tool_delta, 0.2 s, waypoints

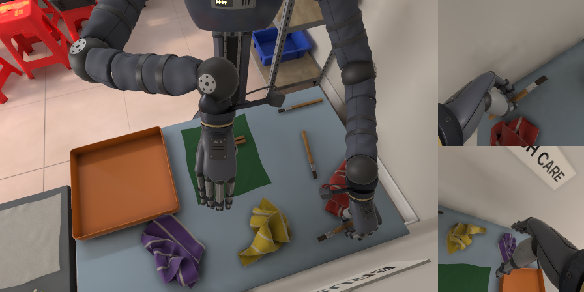R -2 524 187, 0 100 0, -3 0 -100, 96, tips 15 -12 123, 21 106 124, 4 106 125, -13 107 122, -28 104 102. L 355 793 127, 0 100 0, -34 0 94, 8, tips 15 -35 124, 24 -59 125, 6 -57 126, -10 -42 56, -22 -41 51. Base. Camera 847, -3 89 45, 100 3 0

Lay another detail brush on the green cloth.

R500500499 L510520471500500500492t501487496i499506498m499508497r500500500l501501501
